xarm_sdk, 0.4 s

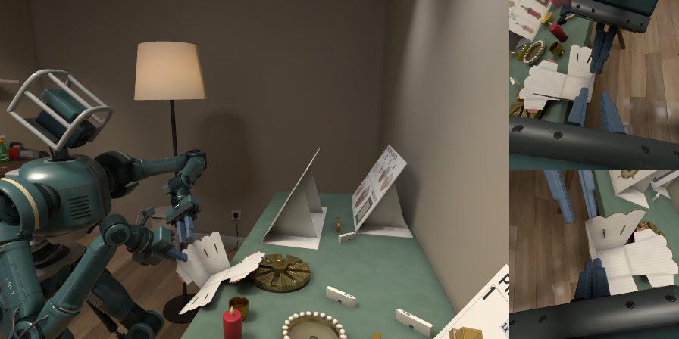R 466 -87 858, 46 63 -62, 80 0 60, 1. L 446 -13 883, 42 -70 -58, -81 0 -59, 20. Base. Camera 869 -835 1291, -24 94 -22, 97 25 -1
right.set_servo_cartesian([466.2, -86.8, 857.8, 136.1, -30.5, 116.1])
right.set_gripper_position(8)
left.set_servo_cartesian([445.6, -12.5, 882.7, -134.3, -34.6, -120.4])
left.set_gripper_position(152)
base.move(0.0, 0.0, 0.0)

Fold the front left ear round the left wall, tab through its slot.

right.set_servo_cartesian([466.4, -86.8, 857.8, 136.1, -30.5, 116.1])
right.set_gripper_position(22)
left.set_servo_cartesian([461.9, -38.3, 860.3, -134.5, -34.7, -120.4])
